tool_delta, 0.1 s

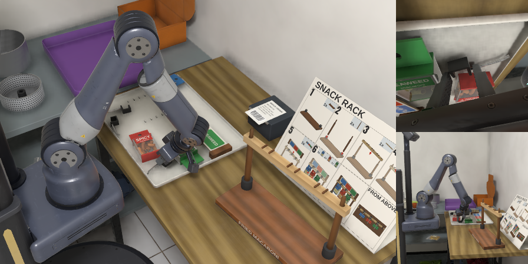R -104 1094 1108, -42 83 38, -67 0 -74, 37. Base. Camera 1121, 0 67 75, 100 0 0

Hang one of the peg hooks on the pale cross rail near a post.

R500500501
